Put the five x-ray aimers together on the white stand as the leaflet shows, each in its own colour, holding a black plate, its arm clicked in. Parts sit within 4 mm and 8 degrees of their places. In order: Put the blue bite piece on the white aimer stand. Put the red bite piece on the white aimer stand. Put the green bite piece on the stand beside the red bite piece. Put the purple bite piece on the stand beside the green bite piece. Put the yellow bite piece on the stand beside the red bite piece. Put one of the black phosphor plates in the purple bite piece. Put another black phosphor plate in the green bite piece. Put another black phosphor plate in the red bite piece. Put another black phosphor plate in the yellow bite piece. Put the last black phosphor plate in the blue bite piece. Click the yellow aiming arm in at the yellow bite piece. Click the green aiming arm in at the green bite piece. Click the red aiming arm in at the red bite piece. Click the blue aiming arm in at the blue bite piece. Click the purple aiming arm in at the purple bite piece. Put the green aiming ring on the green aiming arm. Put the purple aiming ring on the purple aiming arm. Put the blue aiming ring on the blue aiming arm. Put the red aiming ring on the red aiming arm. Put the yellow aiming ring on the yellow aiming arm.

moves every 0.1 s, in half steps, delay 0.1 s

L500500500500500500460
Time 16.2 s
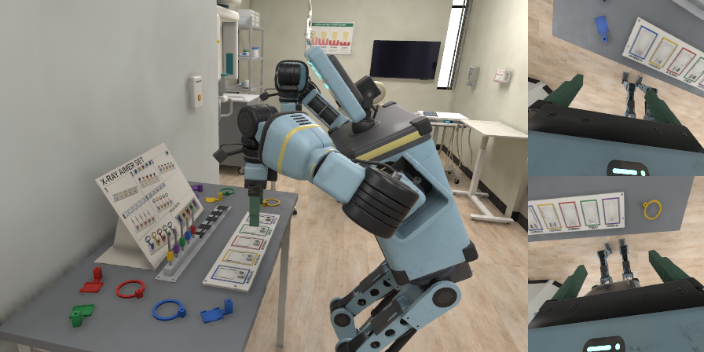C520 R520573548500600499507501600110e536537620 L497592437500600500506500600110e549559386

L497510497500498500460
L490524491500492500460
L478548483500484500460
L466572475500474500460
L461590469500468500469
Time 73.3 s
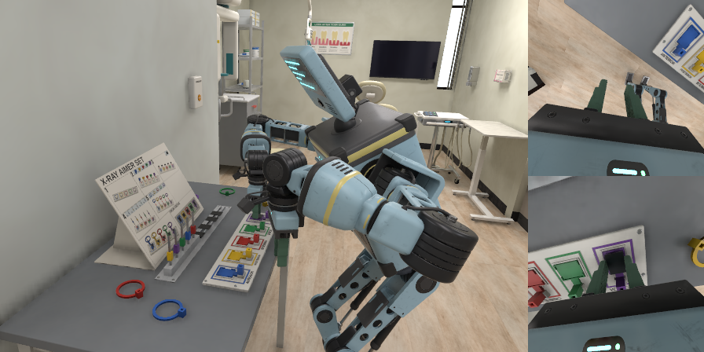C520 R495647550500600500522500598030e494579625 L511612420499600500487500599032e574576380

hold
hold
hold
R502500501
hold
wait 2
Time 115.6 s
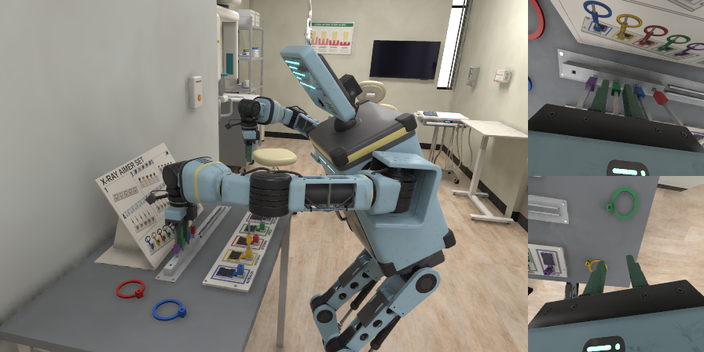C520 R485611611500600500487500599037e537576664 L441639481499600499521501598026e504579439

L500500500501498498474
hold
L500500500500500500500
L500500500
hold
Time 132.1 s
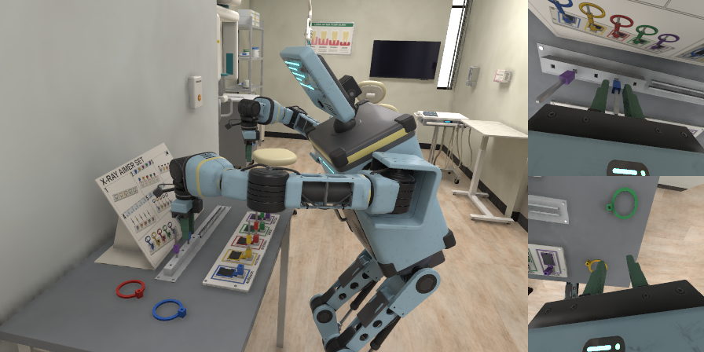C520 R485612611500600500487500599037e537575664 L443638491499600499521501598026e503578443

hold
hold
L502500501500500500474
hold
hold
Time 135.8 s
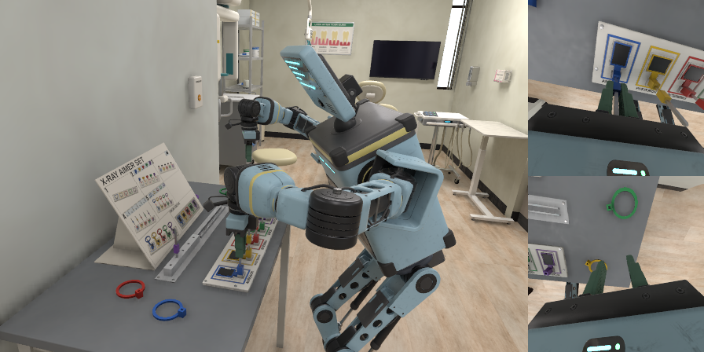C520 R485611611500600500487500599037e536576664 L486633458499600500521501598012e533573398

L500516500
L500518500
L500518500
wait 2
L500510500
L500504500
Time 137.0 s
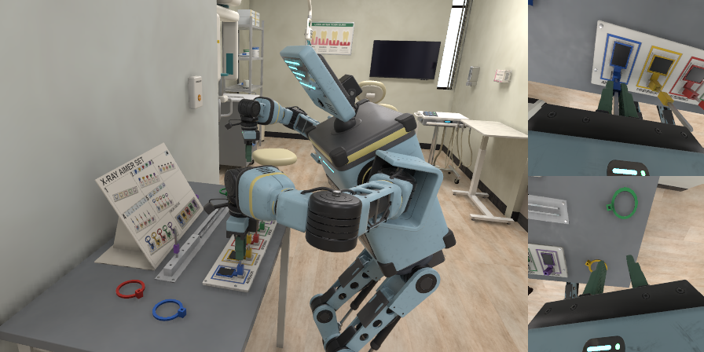C520 R485611611500600500487500599037e536576664 L486634458499600500521501598012e533574397

L500502500
L500504500500500500514
hold
hold
hold
hold
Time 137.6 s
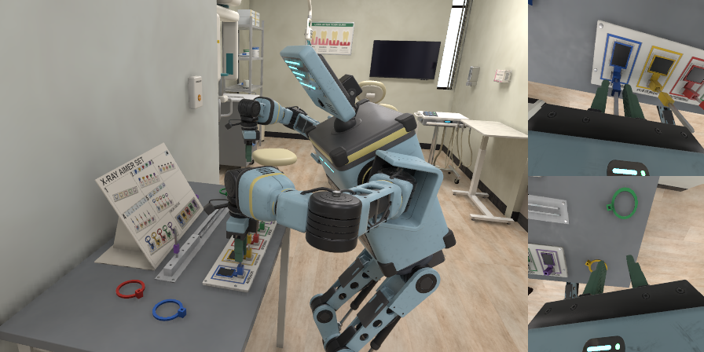C520 R485611611500600500487500599037e536576664 L486635458499600500521501598026e533574397

hold
L500484500
L496466501
L482458505
L462460509e478474525
L430468518
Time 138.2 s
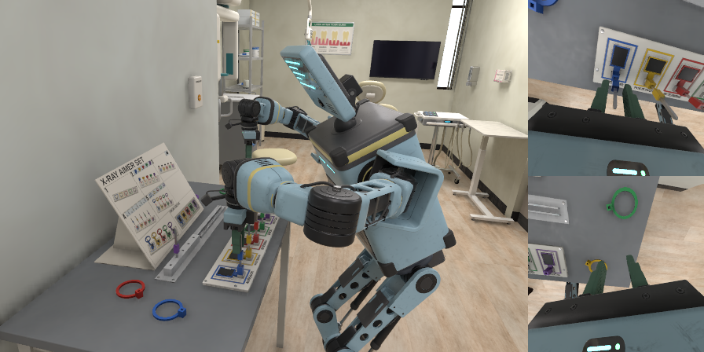C520 R485611611500600500487500599037e536576664 L484627459499600500521500598026e532572398

L406482527
L397498535
L394508538500500500500
L398516538
L406524534
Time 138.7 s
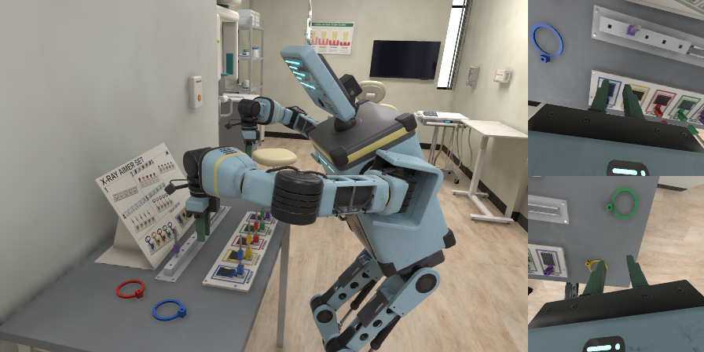C520 R485611611500600500487500599037e536576664 L457625466500600500521500598026e517570415

L423528524
L443528516
L460524508
L472518504
L485510502
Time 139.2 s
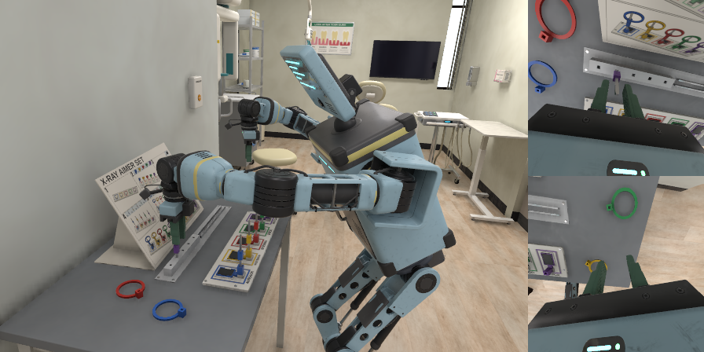C520 R485611611500600500487500599037e536576664 L440631471500600499521501598026e507575432

L493504502500500500500
hold
hold
hold
L501512498
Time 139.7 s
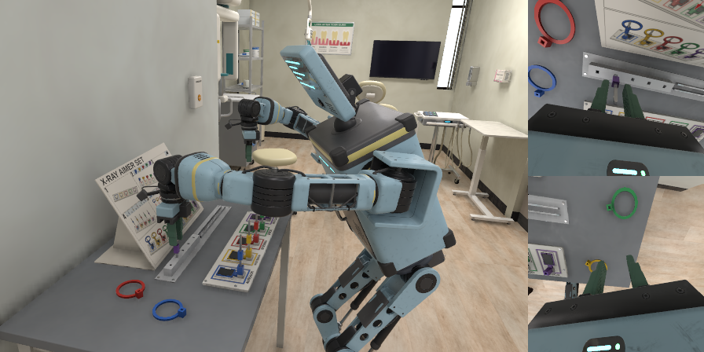C520 R485611611500600500487500599037e536576664 L439632472500600499521501598026e506576435

L501524498
L500530500500498500500
L500526500
L500518500
L500510500
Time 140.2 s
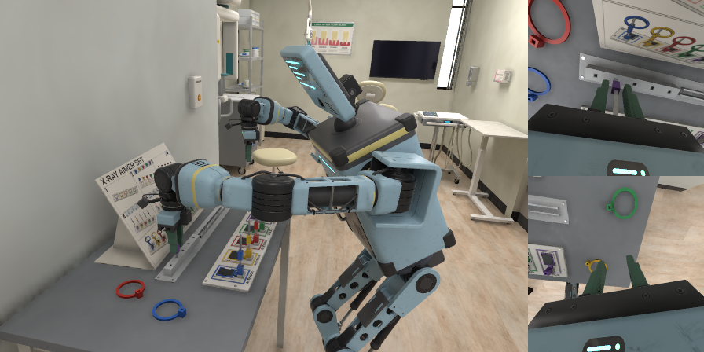C520 R485612611500600500487500599037e536576664 L439638471499600499520501598026e506579435

L500506500
hold
hold
L500500500500500500474
hold
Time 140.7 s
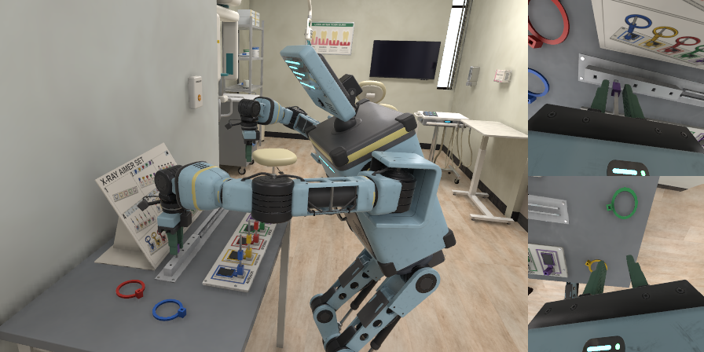C520 R485611611500600500487500599037e536576664 L439639471499600499520501598026e506580435

hold
hold
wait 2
L500482500
L500462500e502474501
L505446506
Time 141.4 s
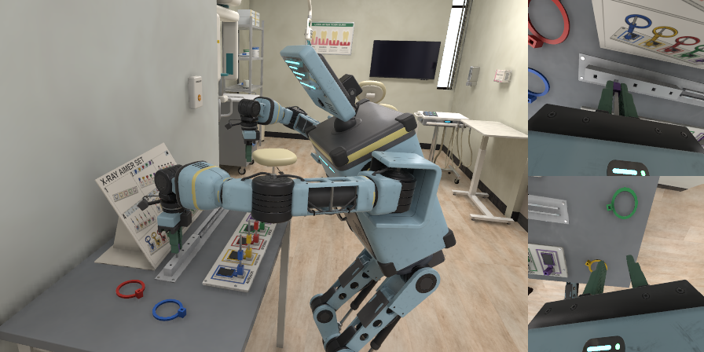C520 R485612611500600500487500599037e536576664 L439636471499600499520501598012e506577435

L516442517
L538444541
L558454564
L570466578
L575476582
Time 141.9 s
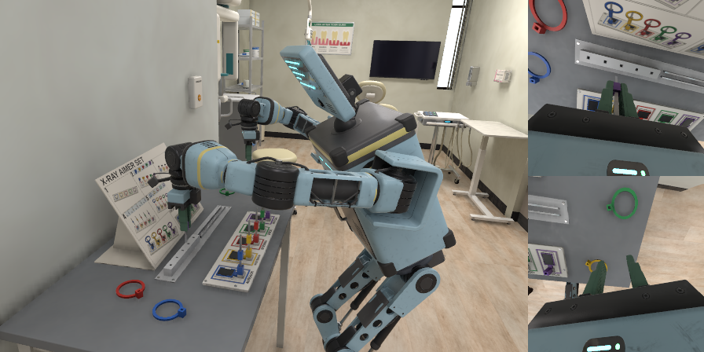C520 R485611611500600500487500599037e536576664 L446623480499600499520501598012e507570434

L576482584
L576486584e497478524
L576488584e494478532
L576488584e493484536
L576490584e493482542
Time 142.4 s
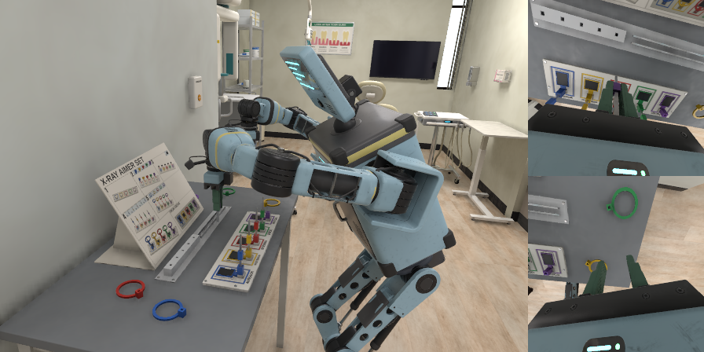C520 R485611611500600500487500599037e536576664 L467618504499600499520501598012e507565438

L576494584
L576496584
L578500585
L576508584
L575516582
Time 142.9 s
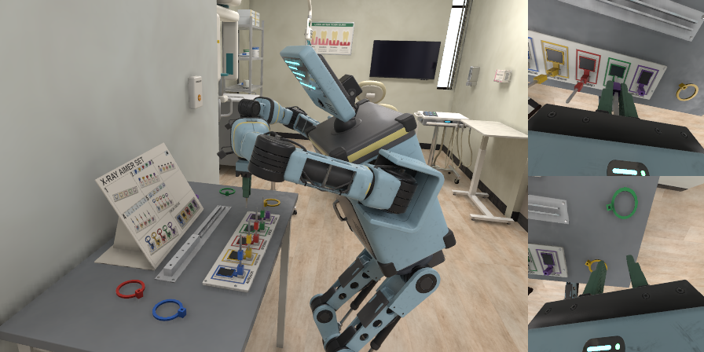C520 R485611611500600500487500599037e536576664 L488617527499600499520501598012e505561453

L567528573e498502566
L556540561e500506561
L534540538
L512532514
L501518503
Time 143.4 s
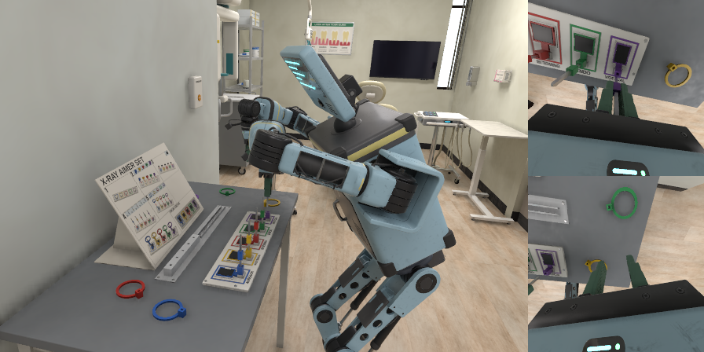C520 R485612612500600500487500599037e536576664 L504625545499600499520501598012e504562470

L500508500
hold
hold
hold
L500504500
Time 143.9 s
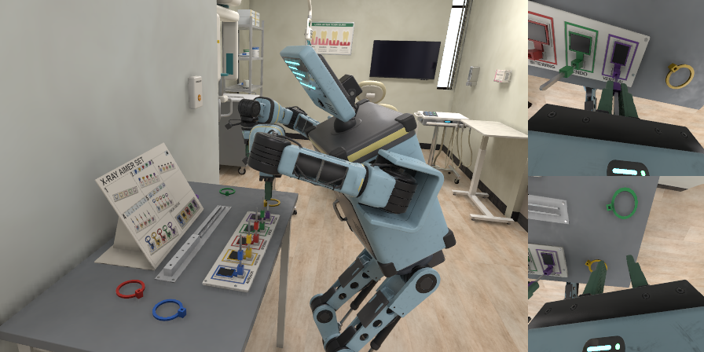C520 R485611611500600500487500599037e536576664 L504628546499600500520501598012e504564470

L500508500502500501500
L502512501
L500514500
L500520500
L500522500
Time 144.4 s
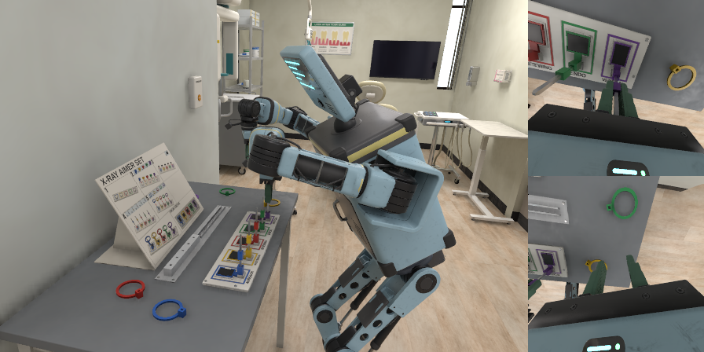C520 R485611611500600500487500599037e536576664 L504631546499600500520500598012e503565470

L500522500
L500520500
L500516500
L500516500
L499516502
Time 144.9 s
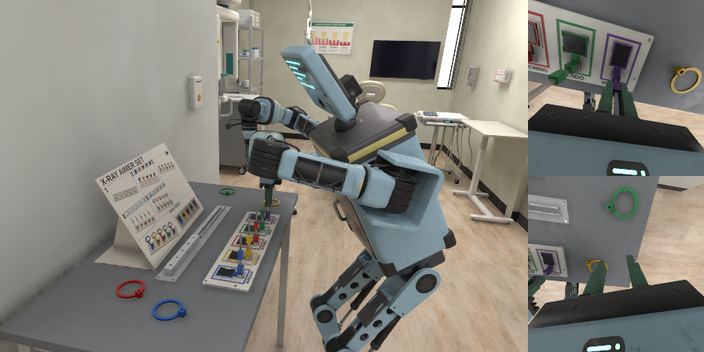C520 R485611611500600500487500599037e536576664 L505635546499600500520500598012e503567470

hold
hold
L498508499
L498502499
L500498500
L499496502
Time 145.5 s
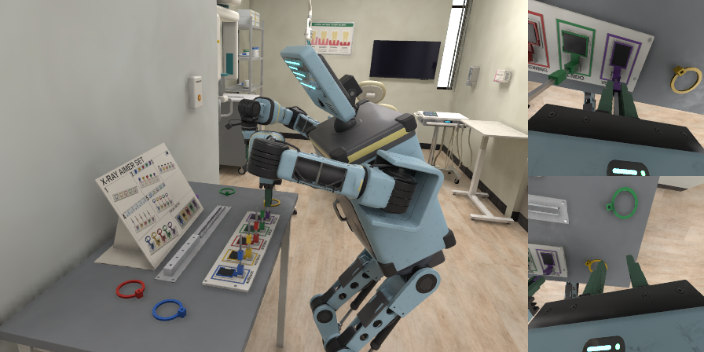C520 R485612611500600500487500599037e536576664 L505635546499600500520500598012e503567470

hold
L500496500
hold
hold
L500502500
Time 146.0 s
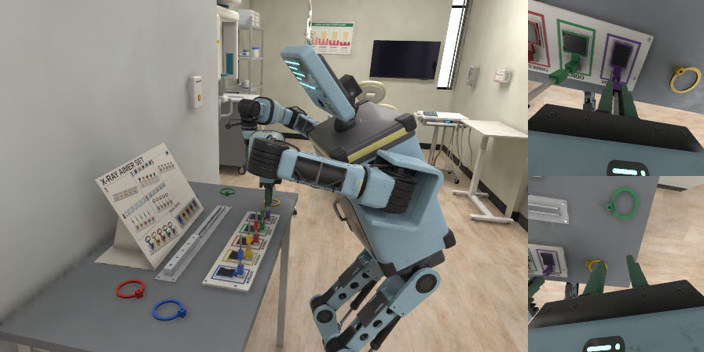C520 R485611611500600500487500599037e536576664 L505634546499600500520500598012e503567470

L500506500500500500514
hold
hold
hold
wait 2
R488516498500500500493 L500484500
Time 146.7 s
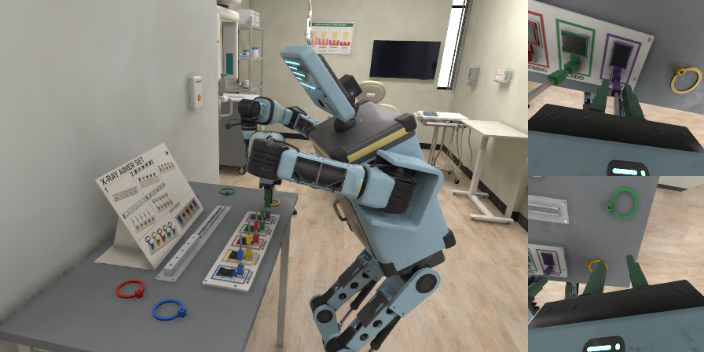C520 R485611611500600500487500599037e536576664 L505635546499600500520500598026e503567470

R473534498 L502468501
R453558496500502500500 L513464498499498502500
R439578494500504500500 L529464488500496500500
R433590494500506500500 L545454464500492500500
R433590492e457510478 L551448436500488500500e512454441
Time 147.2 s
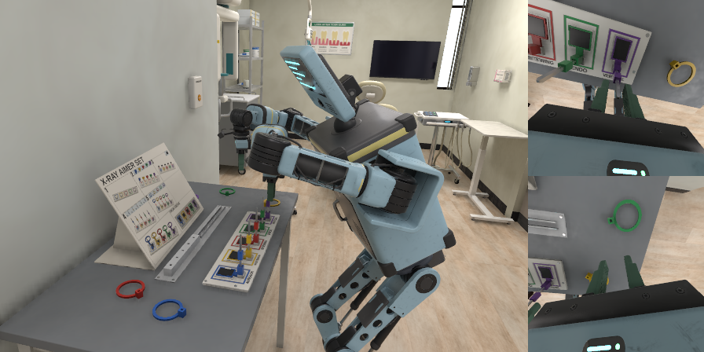C520 R475624611500600500489500599030e531578662 L508627545498600500519500598026e504563469

R444578493499504502500e463508478 L537454409500488500500e516458415
R458558495 L511468390498490499500
R474540496 L490480384499490497500
R490524499 L477490384499490497500
R498512499 L469496384500492500500e537514380
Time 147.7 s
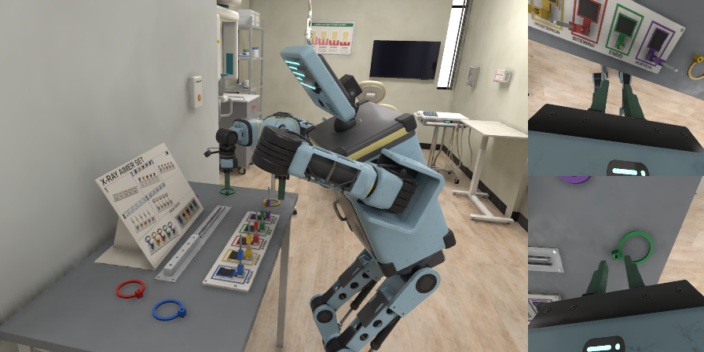C520 R462642609500600500492500600030e522581657 L515617520498600500508500600026e508556444

R500506500 L465500382500492500500e549512383
L465504384498492499500
L464504386498492499500
L465506384498494499500
L467506383498494499500e571526413
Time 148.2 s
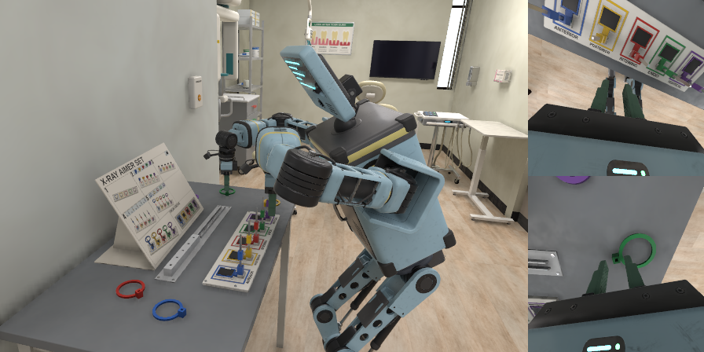C520 R462644609500600500492500600030e521582657 L506616488499600501500499600026e521561413

L473504383498492499500e576518425
L480502383497492501500
L490500382497492501500
L499496382500492500500
L513490383500494500500
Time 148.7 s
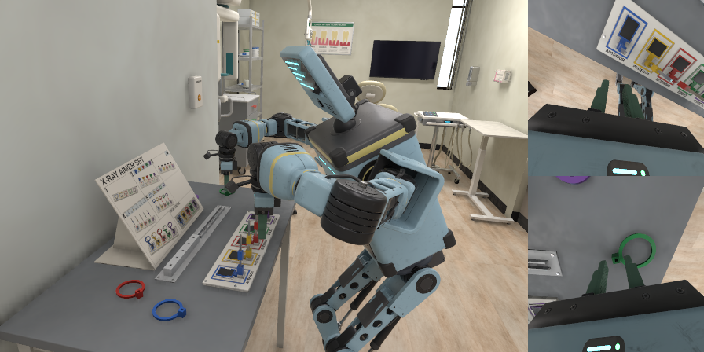C520 R462644609500600500492500600030e522582657 L500617456499600500494500600026e543568392

L529486385498494499500e597518459
L540482397497494501500e596518467
L547482410497494501500e589518477
L539486435
L524488462
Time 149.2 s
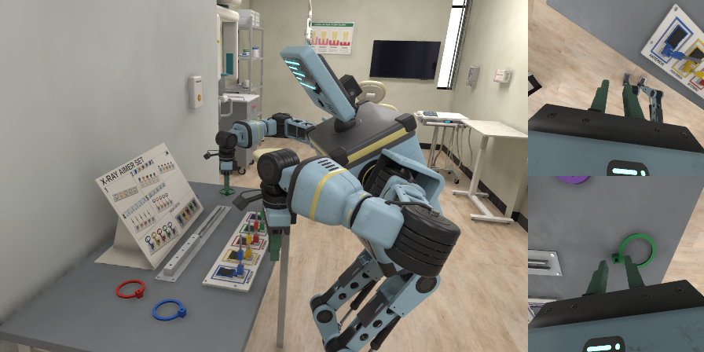C520 R462644609500600500492500600030e521582657 L509614426498600500488499599026e570575381

L512494483
hold
hold
R500510500
R502520501
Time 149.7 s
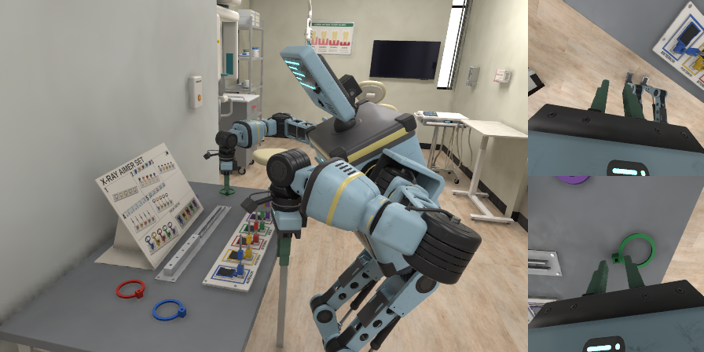C520 R462644609500600500492500600030e522582657 L513612421498600500488500599026e575576380

R502524501
R500520500
R500516500
R500510500
hold
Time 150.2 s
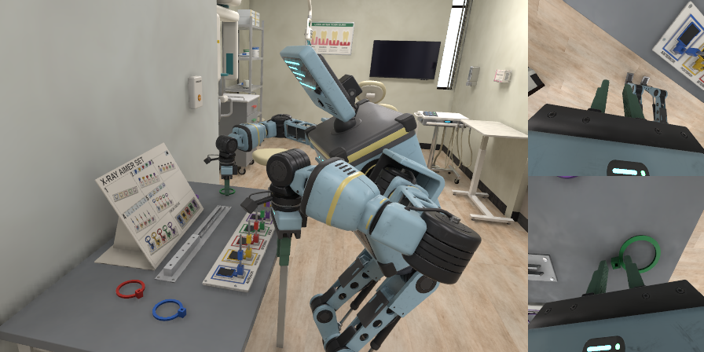C520 R462649610500600500492500600030e521583657 L513612421498600500488500599026e575576380

hold
R500500500500500500470
hold
hold
hold
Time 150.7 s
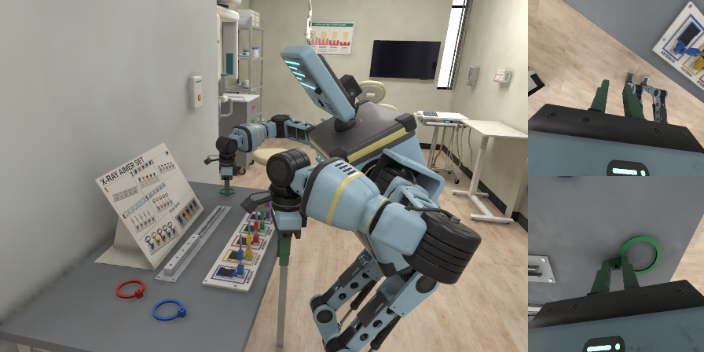C520 R462650610500600500492500600014e521584657 L513612421498600500488500599026e575576380

hold
hold
R501480498
R502458492500496500500
R514438469500486500500 L501500498
R529428440500476500500e486472490
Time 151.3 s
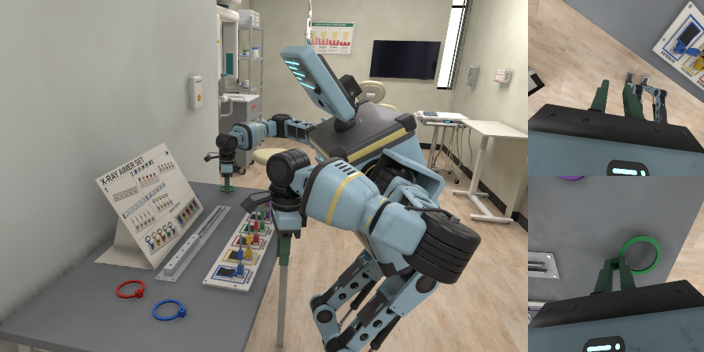C520 R462645609500600500491500600013e521582657 L513612421498600500488500599026e575576380

R538430418500470500500e475468480
R543438409501468498500e467472473
R544444405501464498500e461474465
R545446403501458498500e457468457
R545444403500452500500
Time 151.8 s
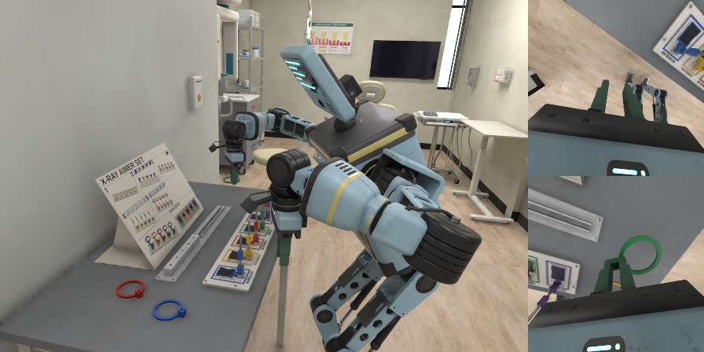C520 R472627587500600500463500593013e514575651 L513612421498600500488500599026e575576380

R545442403498448499500
R544444405499446497500
R545446403501446498500e455456428
R545452401500450500500
R546460397500456500500
